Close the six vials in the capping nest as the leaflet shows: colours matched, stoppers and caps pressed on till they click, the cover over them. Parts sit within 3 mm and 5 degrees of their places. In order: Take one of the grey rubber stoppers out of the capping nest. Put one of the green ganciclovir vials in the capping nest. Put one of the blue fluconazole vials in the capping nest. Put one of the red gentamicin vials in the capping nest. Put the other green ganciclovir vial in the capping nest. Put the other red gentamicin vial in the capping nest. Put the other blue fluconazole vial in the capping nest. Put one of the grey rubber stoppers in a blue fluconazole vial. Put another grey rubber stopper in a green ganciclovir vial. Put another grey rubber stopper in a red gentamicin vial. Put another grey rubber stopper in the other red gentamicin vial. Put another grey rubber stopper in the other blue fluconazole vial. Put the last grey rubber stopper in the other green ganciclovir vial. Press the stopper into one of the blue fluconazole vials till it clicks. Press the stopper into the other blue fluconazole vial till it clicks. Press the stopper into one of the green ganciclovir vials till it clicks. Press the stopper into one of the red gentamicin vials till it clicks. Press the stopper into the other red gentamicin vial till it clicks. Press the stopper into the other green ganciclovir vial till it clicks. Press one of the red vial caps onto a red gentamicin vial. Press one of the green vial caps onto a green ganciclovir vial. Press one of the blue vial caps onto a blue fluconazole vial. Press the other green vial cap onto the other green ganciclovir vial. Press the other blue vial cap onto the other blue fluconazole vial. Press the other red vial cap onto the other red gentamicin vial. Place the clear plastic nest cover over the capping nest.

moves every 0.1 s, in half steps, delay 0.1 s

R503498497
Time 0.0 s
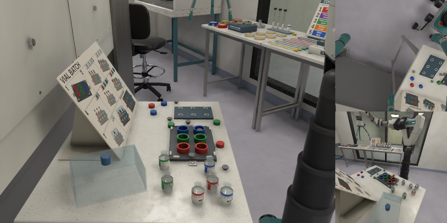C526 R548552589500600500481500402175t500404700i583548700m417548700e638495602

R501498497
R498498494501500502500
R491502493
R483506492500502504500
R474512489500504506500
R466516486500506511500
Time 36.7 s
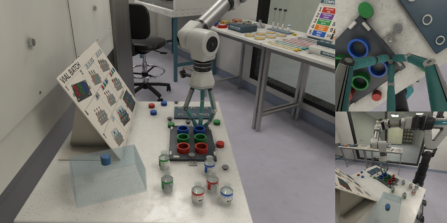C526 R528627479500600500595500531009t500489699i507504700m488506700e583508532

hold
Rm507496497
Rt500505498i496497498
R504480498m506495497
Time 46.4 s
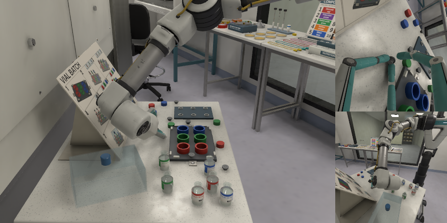C526 R489629474516556582590459511016t500489700i517510700m489508701e526525457

Rt500498500i501501500m498500500
Rt500498500i502501500m498501500
Rt500497500i503502500m498501500
Rt500494500i505503500m494503499
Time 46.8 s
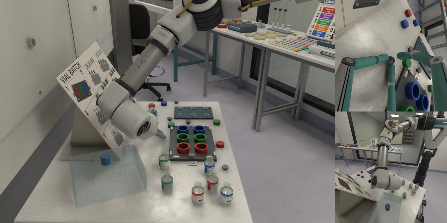C526 R489629474516556581590459511020t500488701i518510700m488508701e526525457

Rt500494499i503502500m496502499
Ri501500500m498501499
Ri498499500m500499499
Ri497498500
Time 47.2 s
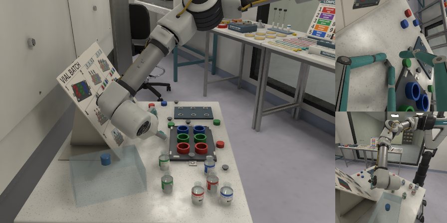C526 R489629474516556581590459511030t500482700i522513700m483511700e526525457

Ri496498500
Ri496498500
Ri497498500
R504496498i498499500
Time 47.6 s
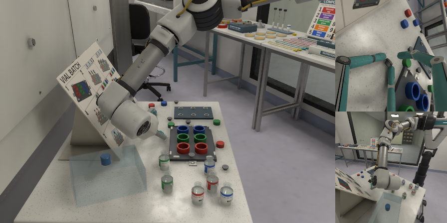C526 R489629474516556581590459511026t500482700i517510700m484510700e526525457

R502492490
R501486482
R498480475
R497476473497500499500t500501500
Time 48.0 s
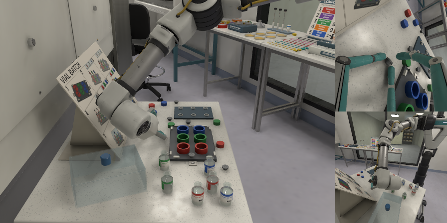C526 R489628472515556581591459511025t500481700i516509700m484510700e526525456

R499476483484500503500
R501474493470500506500
R505474507458500509500
R507474512452500510500
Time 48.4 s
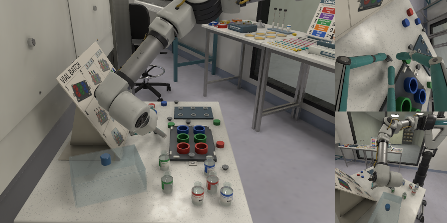C526 R488625470514565574591462516024t500482700i516509700m484510700e526518464

R507474517449500508500
R506474519447500509500
R508474523447502509500
R509476527448502511500
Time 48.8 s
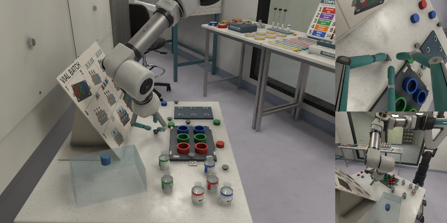C526 R488623472510584554593472525024t500482700i516509700m484510700e533510485

R510480528448502511500
R510484533450500510500
R511488537450500510500
R513492540449500508500
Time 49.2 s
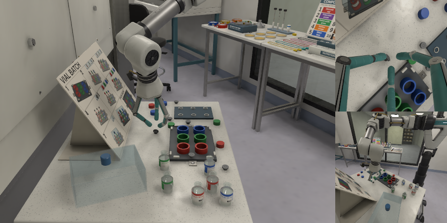C526 R489621475506595529594485530024t500482700i516509700m484510700e545508504

R512494545448500511500
R512494545450500510500
R508494534465500509500
R506494519478500505500
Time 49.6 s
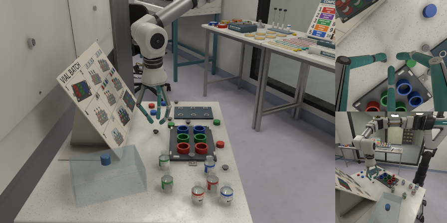C526 R491621479501600506594497533024t500482700i516509700m484510700e556508516

hold
hold
hold
hold
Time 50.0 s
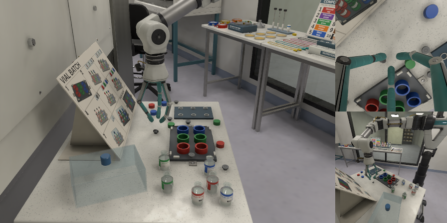C526 R491621481500600500594500533024t500482700i516509700m484510700e561509520

hold
hold
R501518493500488500500t500505500i496497500m505497500
R500536489501478502500
R499538487t500505500i495497500
